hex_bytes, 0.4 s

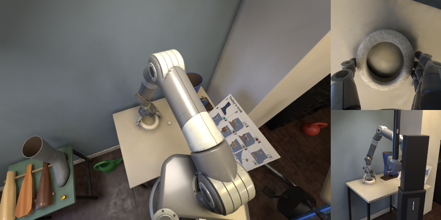R -123 969 512, 0 100 0, 85 0 53, 151, tips 0 -88 176, 30 86 179, 0 86 179, -30 86 178. Base. Head 5 59. Camera 1005, 0 86 52, 100 0 0

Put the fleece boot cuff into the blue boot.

8027FF80480080080012E8008268058007A48078007CC804800797806800800800800800
